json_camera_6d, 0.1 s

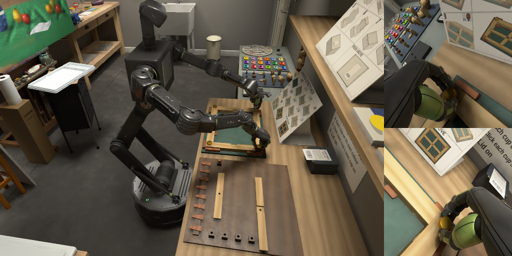R 347 92 1290, 3 78 62, 99 -12 10, 19, tips 15 31 124, 24 65 125, 6 65 125, -10 40 62, -21 39 56. L 404 -125 1565, 2 79 62, -56 52 -64, 19, tips 16 -35 123, 24 -68 125, 6 -70 125, -10 -40 62, -21 -39 56. Base. Camera 926, -3 -79 -61
{"right": {"position": [0.347, 0.092, 1.290], "rotation": [-0.152, -0.609, 0.778, 0.988, -0.117, 0.102], "gripper": 0.019, "thumb": [0.015, 0.031, 0.124], "index": [0.024, 0.065, 0.125], "middle": [0.006, 0.065, 0.125], "ring": [-0.010, 0.040, 0.062], "little": [-0.021, 0.039, 0.056]}, "left": {"position": [0.404, -0.125, 1.565], "rotation": [0.826, 0.335, -0.453, -0.563, 0.518, -0.644], "gripper": 0.019, "thumb": [0.016, -0.035, 0.123], "index": [0.024, -0.068, 0.125], "middle": [0.006, -0.070, 0.125], "ring": [-0.010, -0.040, 0.062], "little": [-0.021, -0.039, 0.056]}, "base": [0.000, 0.000, 0.000]}

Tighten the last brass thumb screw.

{"right": {"position": [0.347, 0.092, 1.291], "rotation": [0.169, -0.609, 0.775, 0.985, 0.080, -0.153], "gripper": 0.004, "thumb": [0.017, 0.050, 0.117], "index": [0.023, 0.053, 0.122], "middle": [0.006, 0.054, 0.121], "ring": [-0.010, 0.040, 0.059], "little": [-0.020, 0.040, 0.055]}, "left": {"position": [0.403, -0.125, 1.564], "rotation": [0.590, 0.485, -0.645, -0.807, 0.375, -0.457], "gripper": 0.004, "thumb": [0.016, -0.043, 0.121], "index": [0.023, -0.060, 0.123], "middle": [0.006, -0.065, 0.123], "ring": [-0.010, -0.040, 0.059], "little": [-0.021, -0.039, 0.054]}, "base": [0.000, 0.000, 0.000]}
